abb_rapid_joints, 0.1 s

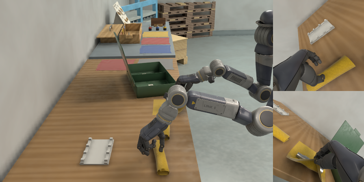R joints -28 6 11 113 -20 -59 19, 523 -121 904, 42 -1 -91, 91 -3 42, 0, tips 15 43 125, 22 51 126, 7 50 127, -10 42 56, -22 42 51. L joints 39 60 -47 58 38 -75 6, 642 355 890, -14 -1 -99, -99 -8 14, 36, tips 15 -21 124, 24 -72 126, 6 -72 125, -10 -40 66, -22 -39 60. Torso joints 564. Base. Camera 621 1350 1542, 7 -92 -38, -100 -6 -4
T_ROB_R: MoveAbsJ [-28.0,5.7,11.0,113.1,-20.0,-59.3,18.7], vmax, fine, tool0;
T_ROB_R: g_MoveTo 0.0;
T_ROB_R: Set_thumb [15.4,42.8,124.9];
T_ROB_R: Set_index [22.1,51.2,125.6];
T_ROB_R: Set_middle [6.6,49.5,126.7];
T_ROB_R: Set_ring [-10.1,41.9,56.3];
T_ROB_R: Set_little [-21.9,41.7,51.1];
T_ROB_L: MoveAbsJ [39.0,60.4,-47.2,58.5,38.1,-75.2,6.1], vmax, fine, tool0;
T_ROB_L: g_MoveTo 35.6;
T_ROB_L: Set_thumb [15.1,-21.5,124.5];
T_ROB_L: Set_index [23.7,-72.1,125.7];
T_ROB_L: Set_middle [6.3,-72.1,125.0];
T_ROB_L: Set_ring [-9.8,-40.2,66.0];
T_ROB_L: Set_little [-21.5,-38.8,59.5];
Set_torso [563.9];
Set_base [0.0,0.0,0.0];

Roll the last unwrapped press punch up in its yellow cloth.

T_ROB_R: MoveAbsJ [-26.5,13.9,11.9,109.5,-16.7,-69.7,13.7], vmax, fine, tool0;
T_ROB_R: Set_thumb [19.2,78.2,105.6];
T_ROB_R: Set_index [19.4,34.1,117.4];
T_ROB_R: Set_middle [3.6,30.2,114.2];
T_ROB_R: Set_ring [-9.7,43.0,55.8];
T_ROB_R: Set_little [-21.5,41.8,50.9];
T_ROB_L: Set_thumb [15.2,-21.3,124.5];
T_ROB_L: Set_index [23.6,-72.7,125.8];
T_ROB_L: Set_middle [6.3,-72.4,125.0];
T_ROB_L: Set_ring [-9.8,-40.3,66.2];
T_ROB_L: Set_little [-21.3,-38.8,59.5];
Set_base [0.1,0.0,0.0];
